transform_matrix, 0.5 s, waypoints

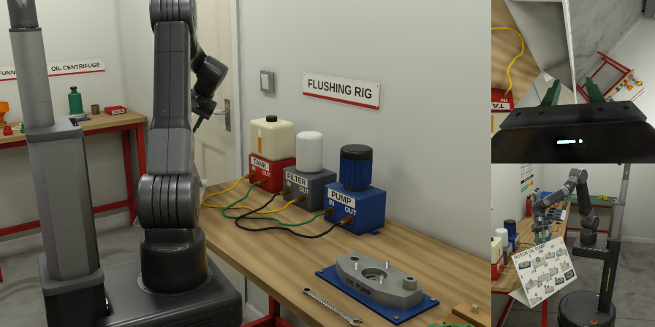R 292 583 274, -25 55 -80, -78 38 50, 49. Base. Camera -200 -978 651, 39 87 -30, 91 -42 -3
matrix: -0.578 -0.778 -0.247 0.292 -0.745 0.378 0.550 0.583 -0.335 0.501 -0.798 0.274; gripper: 0.049
base: 0.000 0.000 0.000

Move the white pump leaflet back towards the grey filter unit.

matrix: -0.585 -0.776 -0.236 0.276 -0.740 0.392 0.547 0.616 -0.332 0.495 -0.803 0.226
